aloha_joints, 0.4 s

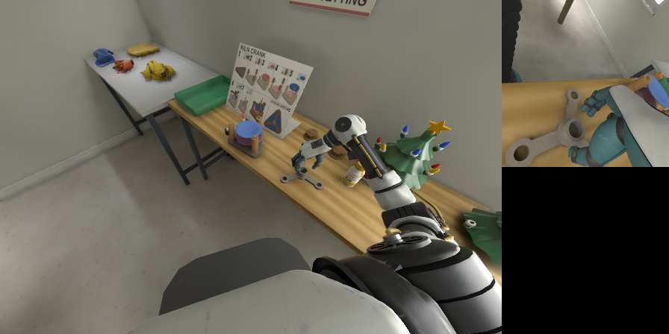R joints 12 49 101 85 -91 -59, 411 -360 62, 0 0 -100, 27 96 0, 57, tips 15 11 124, 24 82 126, 7 82 125, -10 40 66, -21 40 59. Torso joints 441. Base. Camera 63 -26 615, 59 -16 -79, -27 -96 0
[0.214, 0.863, 1.767, 1.479, -1.595, -1.032, 0.59, 0.015, 0.011, 0.124, 0.024, 0.082, 0.126, 0.007, 0.082, 0.125, -0.010, 0.040, 0.066, -0.021, 0.040, 0.059, 0.441, 0.000, 0.000, 0.000]

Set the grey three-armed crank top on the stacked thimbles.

[0.199, 0.821, 1.730, 1.435, -1.587, -1.079, 0.38, 0.015, 0.023, 0.124, 0.024, 0.072, 0.126, 0.007, 0.071, 0.125, -0.010, 0.040, 0.067, -0.021, 0.039, 0.059, 0.441, 0.000, 0.000, 0.000]
